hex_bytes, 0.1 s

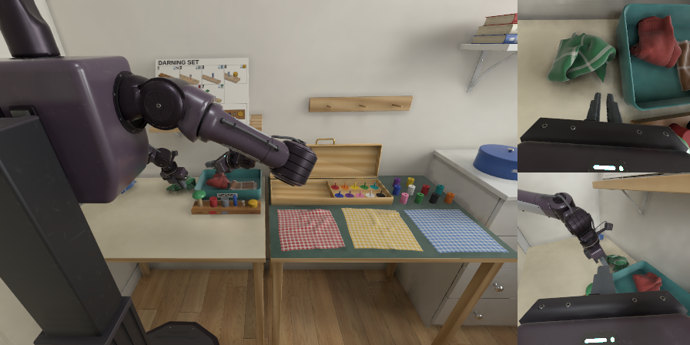R -220 448 899, -82 34 45, 46 -7 89, 0. L -388 612 999, 15 91 38, 98 -8 -20, 10. Base. Camera 1482, -1 48 88, 100 2 0

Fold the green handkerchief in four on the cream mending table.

800800800800800800FFF82E7F5852800800800B0D800800800
